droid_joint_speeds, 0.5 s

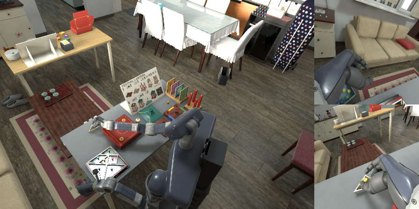R joints -1 55 -32 39 -16 -45 114, 798 -114 59, 64 40 -66, 53 -85 0, 13, tips 15 27 124, 15 67 126, 6 44 74, -10 40 66, -22 39 59. L joints 43 10 -33 113 -6 -61 77, 550 302 111, 72 -33 -61, -41 -91 1, 13, tips 15 -27 124, 15 -67 126, 7 -44 74, -10 -40 66, -21 -39 59. Torso joints 534. Base. Camera -6 542 1315, 25 -64 -73, -91 -42 5

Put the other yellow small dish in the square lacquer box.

[-0.01, -0.02, 0.00, -0.07, -0.05, 0.07, 0.07, 0.98, 0.000, 0.016, 0.000, 0.003, -0.021, 0.000, 0.000, 0.000, 0.000, 0.000, 0.000, 0.000, 0.000, 0.000, 0.000, 0.00, 0.00, 0.00, 0.00, 0.00, 0.00, 0.00, 0.87, 0.000, 0.000, 0.000, 0.000, 0.000, 0.000, 0.000, 0.000, 0.000, 0.000, 0.000, 0.000, 0.000, 0.000, 0.000, 0.000, 0.000, 0.000, 0.000]
